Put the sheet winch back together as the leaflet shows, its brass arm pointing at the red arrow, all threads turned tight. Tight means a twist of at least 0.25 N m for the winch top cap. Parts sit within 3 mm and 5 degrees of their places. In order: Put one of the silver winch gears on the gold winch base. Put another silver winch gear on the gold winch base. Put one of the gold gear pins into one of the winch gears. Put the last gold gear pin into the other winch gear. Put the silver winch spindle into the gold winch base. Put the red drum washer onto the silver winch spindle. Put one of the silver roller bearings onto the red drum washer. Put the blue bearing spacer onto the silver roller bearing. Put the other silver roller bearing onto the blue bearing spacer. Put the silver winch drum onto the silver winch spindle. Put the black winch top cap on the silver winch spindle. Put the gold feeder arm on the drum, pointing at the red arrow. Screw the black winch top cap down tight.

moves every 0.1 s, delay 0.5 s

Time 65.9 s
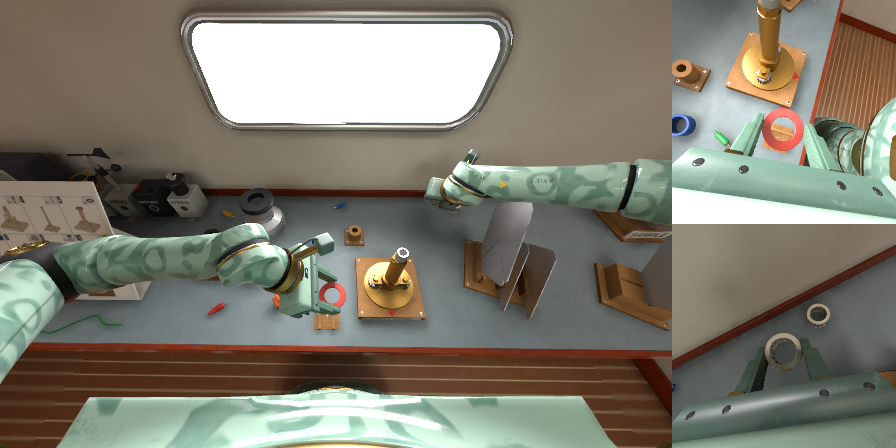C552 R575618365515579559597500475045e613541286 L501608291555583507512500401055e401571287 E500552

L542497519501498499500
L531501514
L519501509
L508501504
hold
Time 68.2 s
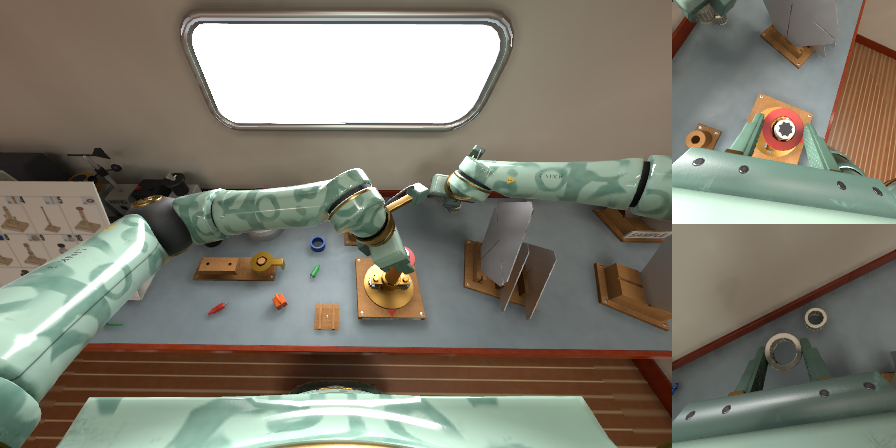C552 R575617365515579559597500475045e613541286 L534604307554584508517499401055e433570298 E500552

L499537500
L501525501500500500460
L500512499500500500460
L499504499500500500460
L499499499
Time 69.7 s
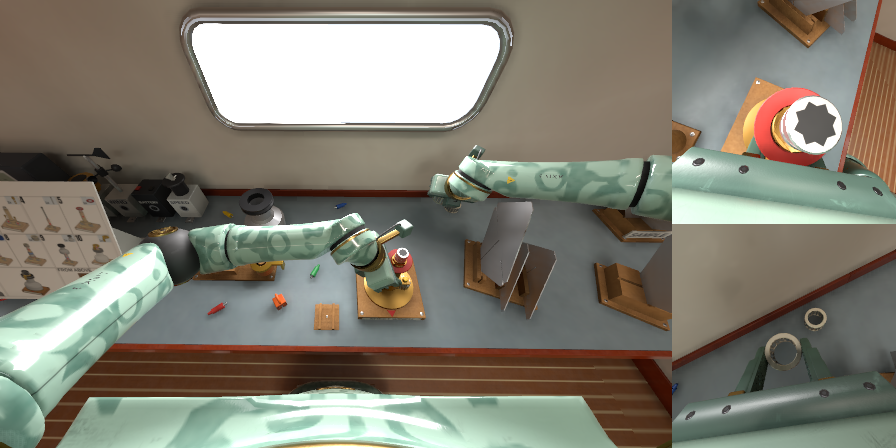C552 R575617365515579559597500475045e613541286 L534625306554584509517500401032e433580293 E500552

L500499500500500500528
hold
hold
L500500499
L500498499500500499500
L500493499501500497500
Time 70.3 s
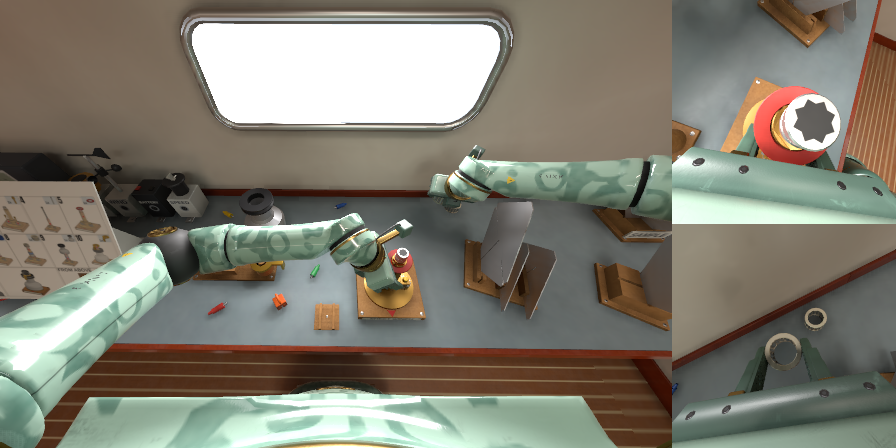C552 R575617365515579559597500475045e613541286 L534625306554584509517500401049e433580293 E500552

L499488500501500494500
L499483499501500492500
L499480499501500491500
L500479499502500490500
L500479499502500490500
L499479500501500490500
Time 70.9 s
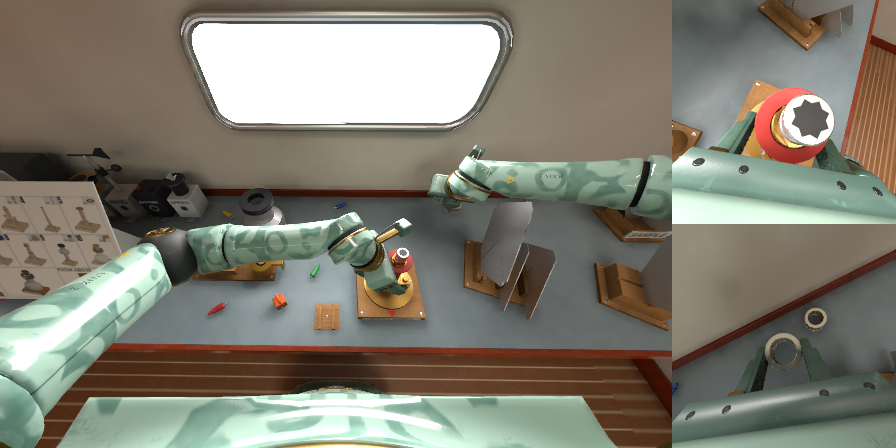C552 R575617365515579559597500475045e613541286 L534622307558581510517500401075e431580292 E500552

L499482500501500491500
L499486499501500493500
L500491499501500496500
L500496500
hold
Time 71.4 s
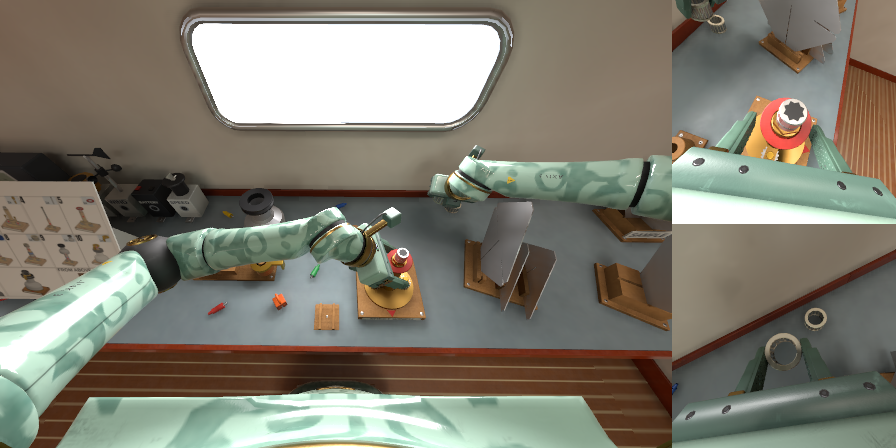C552 R575617365515579559597500475045e613541286 L533612306569571512517500401075e425582290 E500552

hold
hold
L500500499500500500460
L500499499500500500460
L500499499500500499460
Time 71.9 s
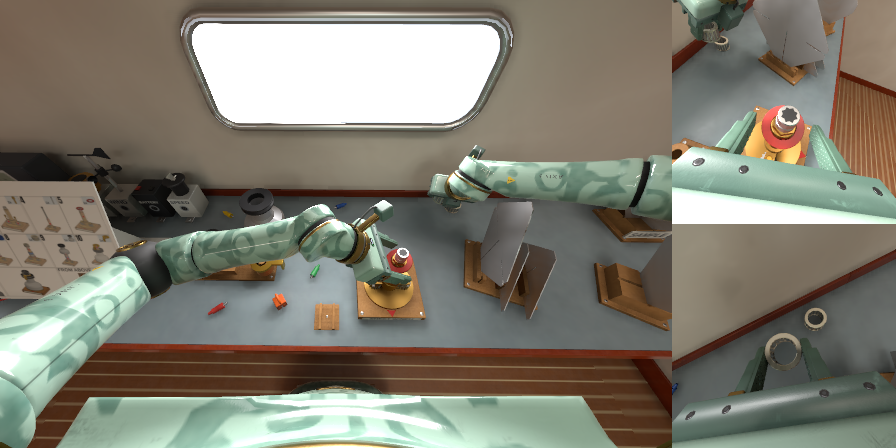C552 R575617365515579559597500475045e613541286 L533607307575565513517500401075e422583288 E500552

L500499499500500499490
L500499499500500502490
L500498499499500506490
L500497499498500510500
L500496500498500513500
L500496500498500515500
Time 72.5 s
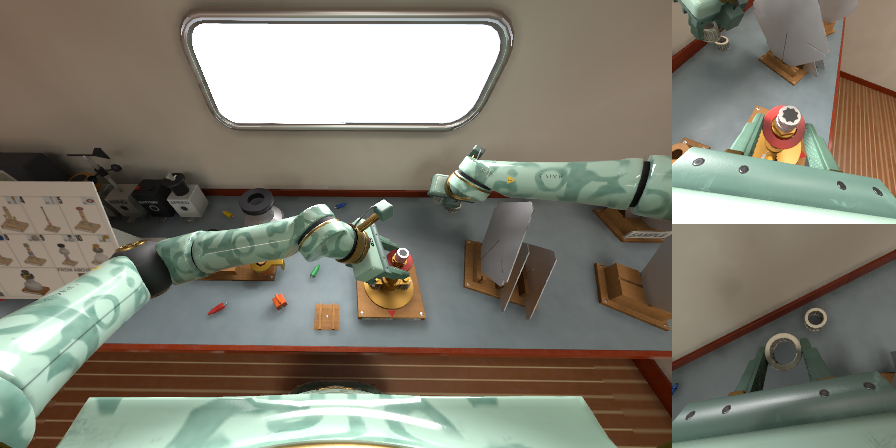C552 R575617365515579559597500475045e613541286 L533607306575565513517500401054e422583288 E500552

L500497500498500514500
L500498500499500511500
hold
L499499499
hold
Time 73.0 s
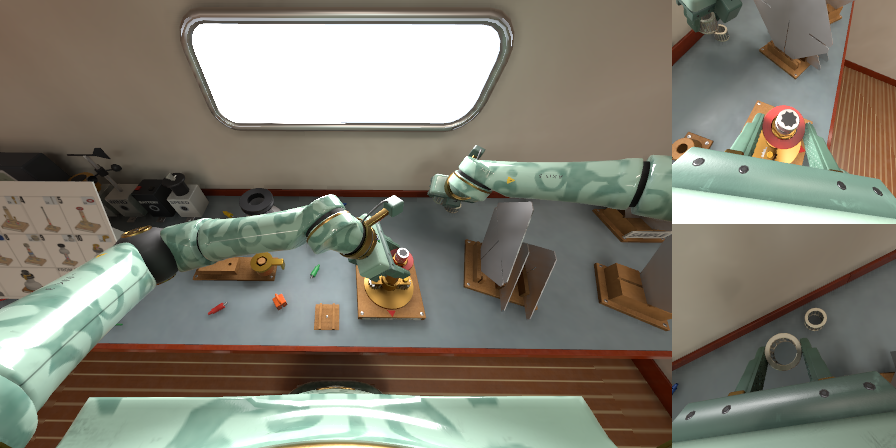C552 R575617365515579559597500475045e613541286 L533606306567574511517499401054e426577293 E500552

hold
hold
hold
L499501499
L499503499
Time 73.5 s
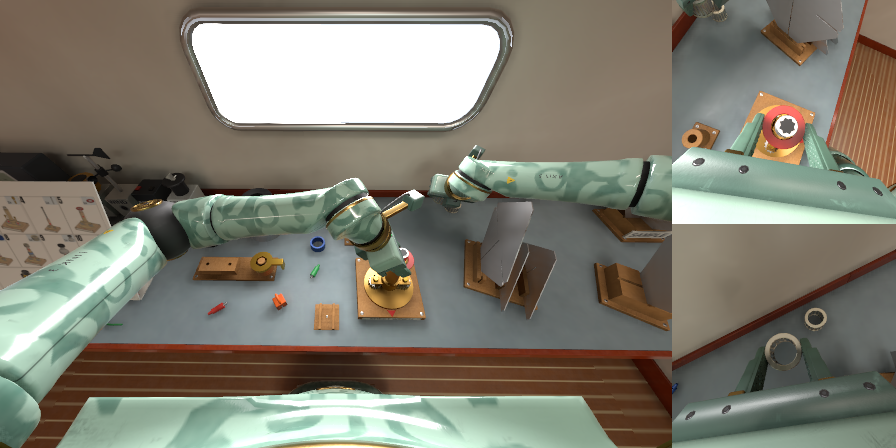C552 R575617365515579559597500475045e613541286 L533605306555583509517500401054e432570298 E500552

L499504499
L500505499
L500506499
hold
hold
hold
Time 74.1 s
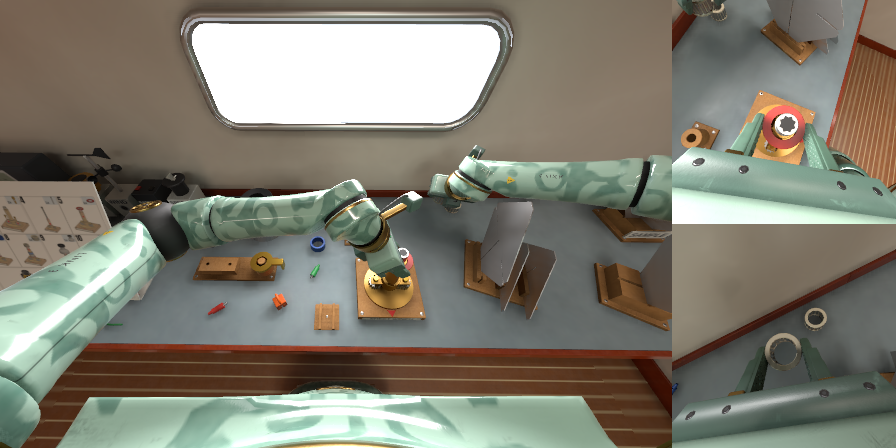C552 R575617365515579559597500475045e613541286 L533606306555583509517500401054e432570298 E500552

L500506499
L500514499
L500521499
L500525499499500500500
L500527499
L500527499
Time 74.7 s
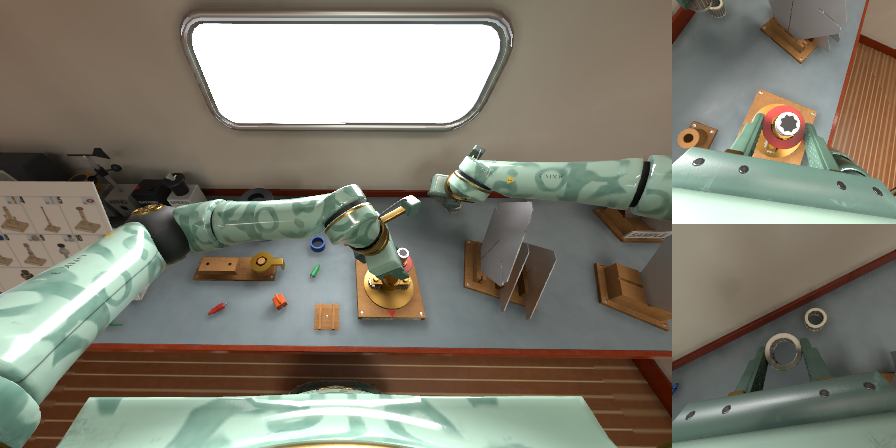C552 R575617365515579559597500475045e613541286 L533608306555583509517500401054e432572297 E500552

L500522499
L500516499
L500511499
L500509499
hold
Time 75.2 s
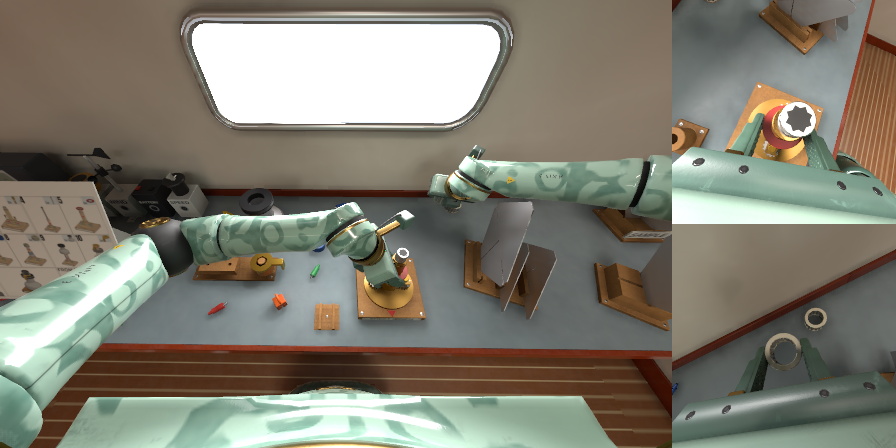C552 R575617365515579559597500475045e613541286 L533619306555583509517499401054e432577294 E500552

hold
hold
L500502499500500500516
hold
hold
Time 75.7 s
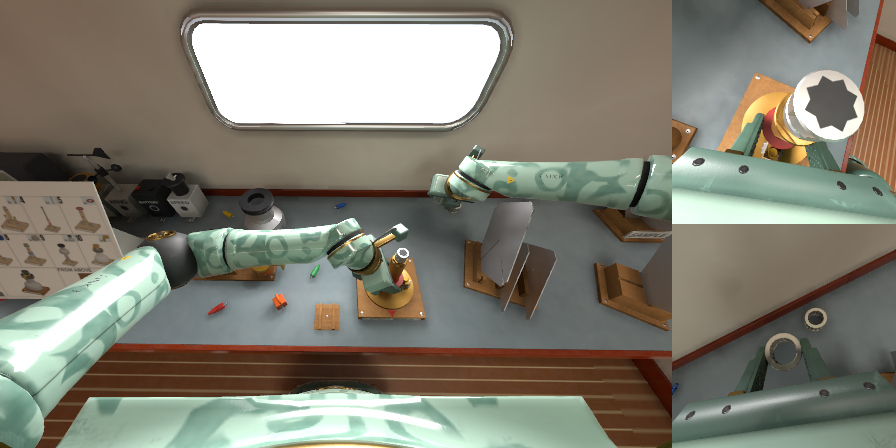C552 R575617365515579559597500475045e613541286 L533628306555583509517500402054e432581292 E500552

hold
R499498499 L498498500
R497493495 L494491499
R493486490 L489484499
R485479480500501500500 L482482502500498500500
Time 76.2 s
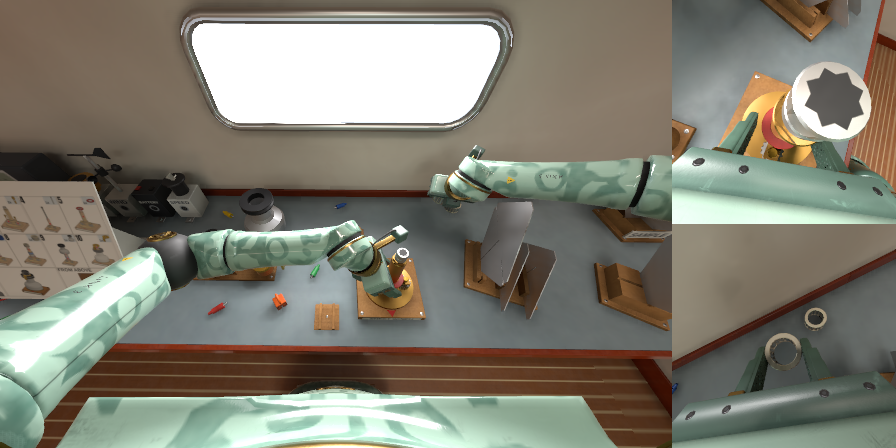C552 R575617365515579559597500475045e613541286 L533628306555583509517500402070e432582291 E500552

R478476470 L475485507500496500500
R473475464500502500500 L466493517500491499500
R471477462 L459501527500487499494
R471478461499502500500e493482505 L455506533500485499500
R471479461499503500500 L454508535500484499500
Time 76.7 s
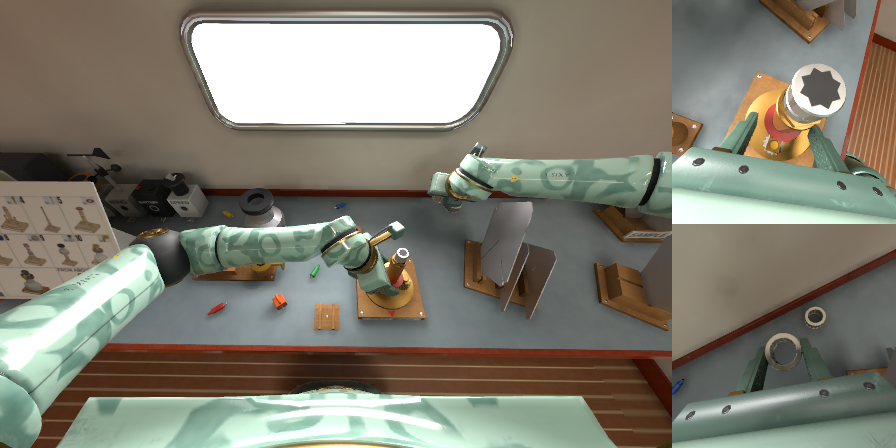C552 R572612360515579559597500475045e614538285 L528623306555583510518500402070e427579292 E500552

R470479460 L453509535500482499500
R470480460500502499500 L454511534501483499500
R470481460500502499500 L456510533501484499500
R469482459499502500500 L460510531501486499500
R469484458499502500500e464477519 L470507523501490499500
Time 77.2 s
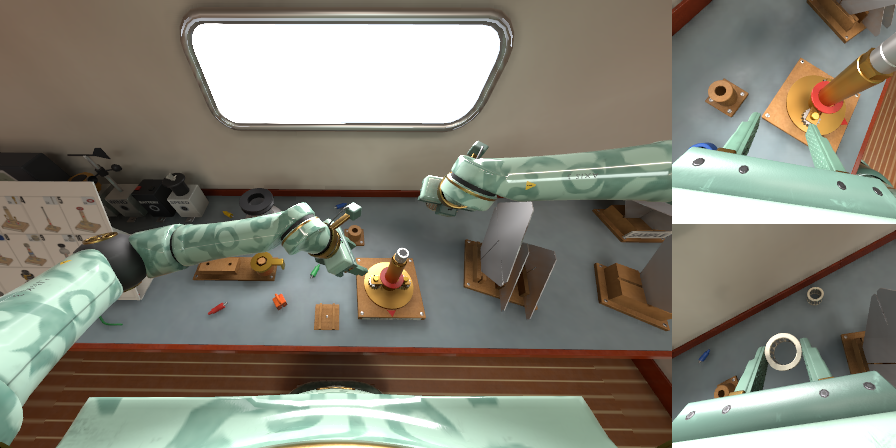C552 R558600341517579559596501471045e613530286 L507623320552582522540499408064e410578287 E500552

R469487459499502500500e456472518 L481504514501494500500
R471493461499502500500e451474516 L491502506
R475500465499502500500e454486515
R484508477e465496511
R491510488e479501507
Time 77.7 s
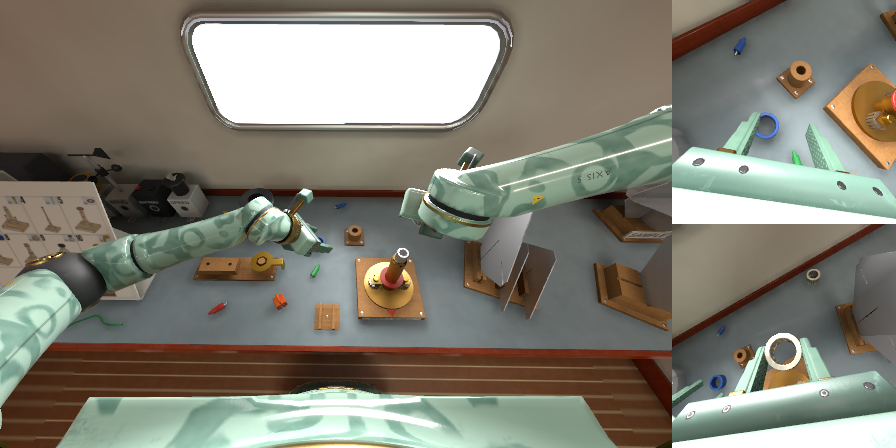C552 R543590320519579558595500468045e600520293 L486629336546581536562499422064e398579279 E500552

R497509495500500500500e489504504
Re495500501
hold
hold
hold
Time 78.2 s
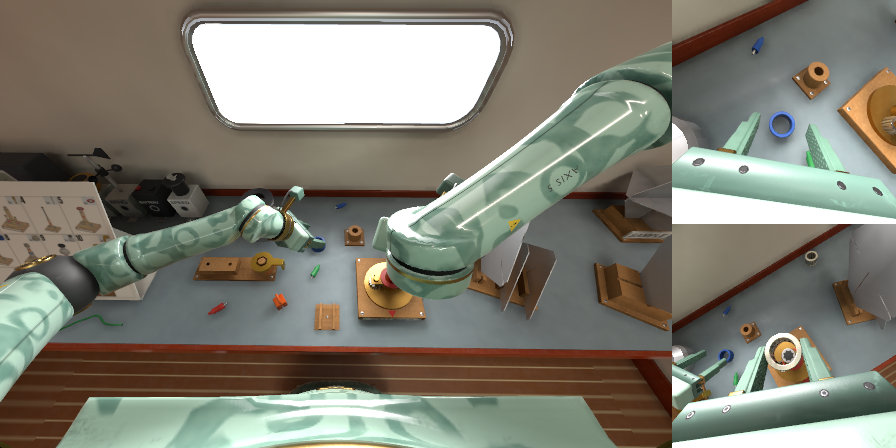C552 R533591305521579557594499466045e581514300 L483629337545581538564500423064e398579279 E500552

hold
R501505501 L502507502
R502511501 L505515504
R503514501 L506521504
R502514501 L504522503
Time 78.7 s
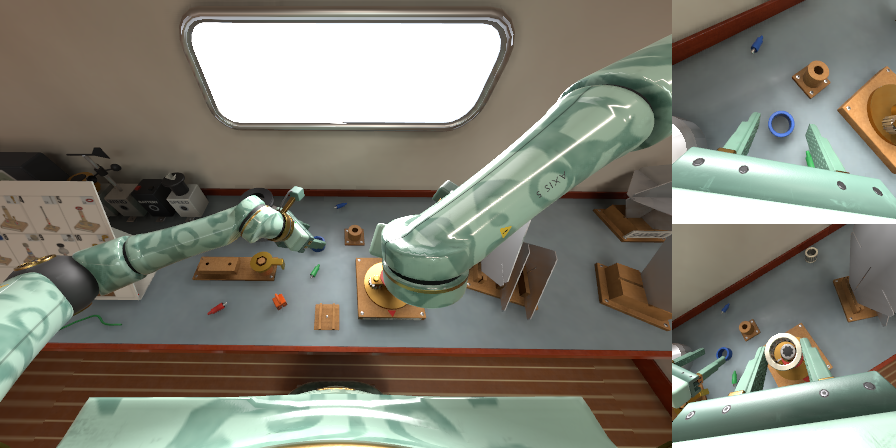C552 R533591305521579557594500466045e579513300 L483629337545581538564500423064e398579279 E500552

R501515500 L502518501
R500515499501500500500 L501513500
R499515499 L500506500
R500516500 L499502500500500500460
R500520500e491507504 L500499499500500500460
R500525500e481503504 L500499499500500500460
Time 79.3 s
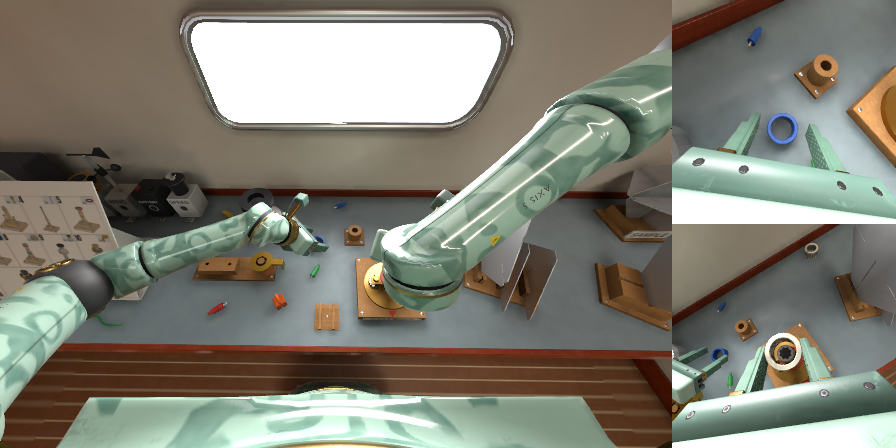C552 R534597306521579557594500466045e579518302 L485638339545581537564500423064e402583278 E500552

R500530500e472503504 L500500500500500500490
R500532500e471504504 L500501500500500500490
R500527500e476505503 L500499500500500500490
R500519500e483503502
R500514500e487504501
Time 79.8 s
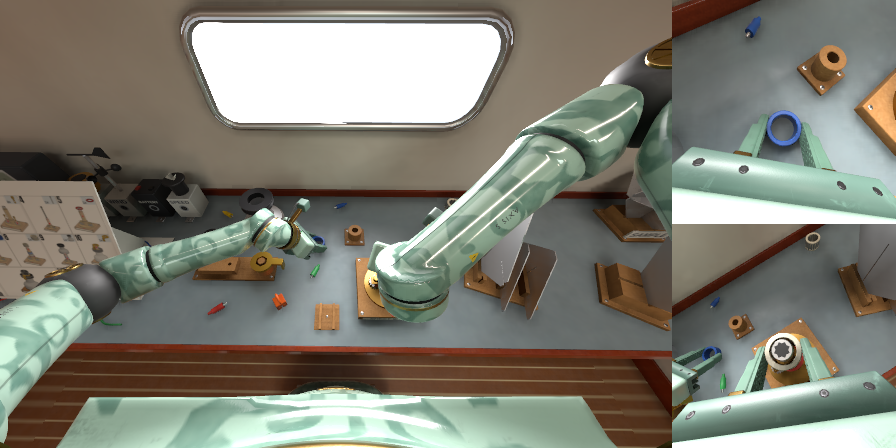C552 R534607306521579558594500466045e573523304 L485641339545581538564500423043e402584278 E500552

R500510500e491502501
R500506500e494503500 L500500500
hold
hold
hold
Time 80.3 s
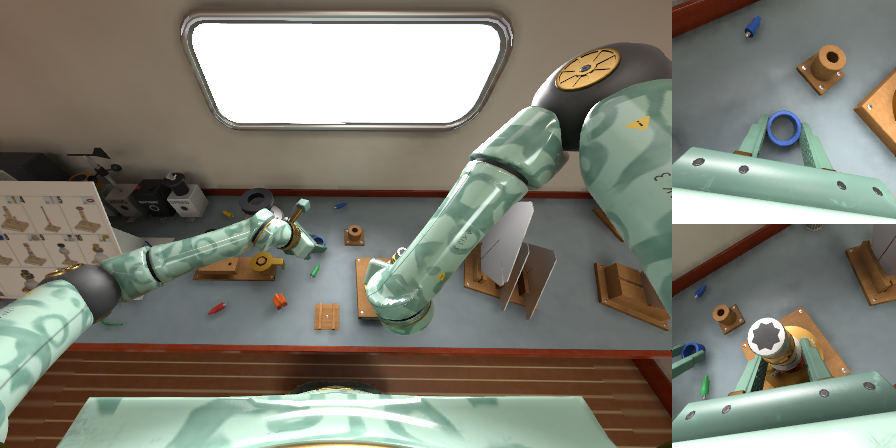C552 R534621306521579557594500466045e561525306 L485641339545581537564500423043e402584278 E500552

R500501500500500500515
hold
hold
hold
R499495496
R497488491
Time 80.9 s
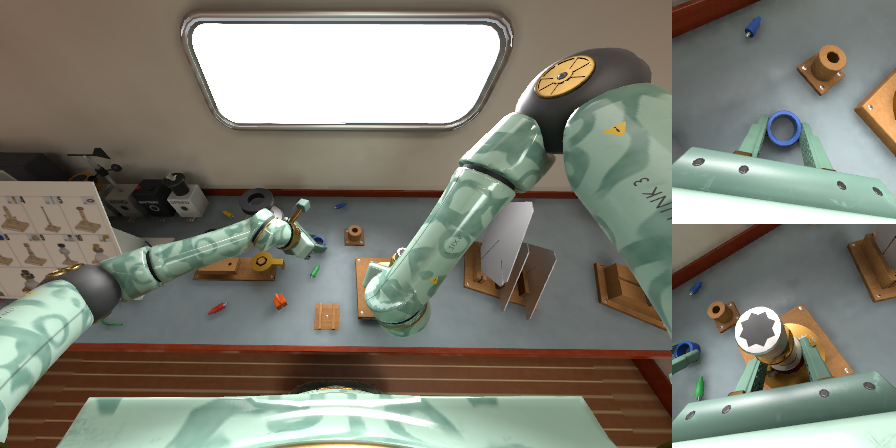C552 R534623306521579557594500466045e560526306 L485641339545581537564500423043e403584278 E500552

R495478488500501500500
R496467488500502500500
R500458494500503500500
R505452503500505500500
R511455516500506500500e531461484 L501494499
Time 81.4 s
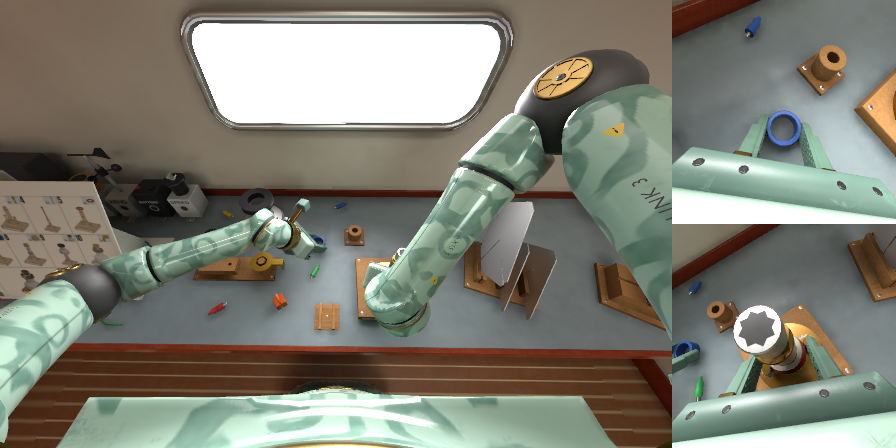C552 R533622305521579557594500466060e559525305 L485641339545581537564500423043e402584278 E500552

R517465530500506500500 L500485499
R522479541500507499500 L501472499500502500500
R525492546501507499500 L503460498500504500500
R526502547501507500506 L507452495500506500500
R526509547501507500500 L511448492500506500500
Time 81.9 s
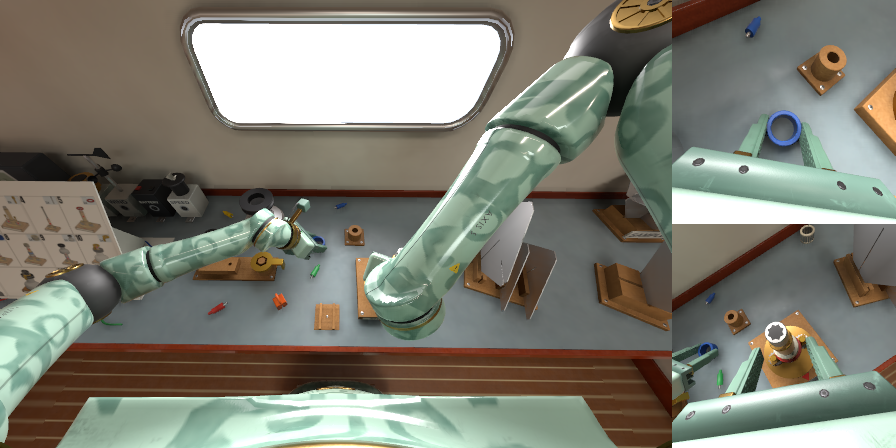C552 R534602303524579556592500460060e567508300 L485641339545581537564500423043e402584278 E500552

R527514546501507500500e515514501 L517449488499507500500
R528517545501507500500 L522452485499507500500
R529518543501508500500 L528457481500507500500
R531520541501508499500 L533462477500508500500
R533521538501507499500 L538469473500508500500
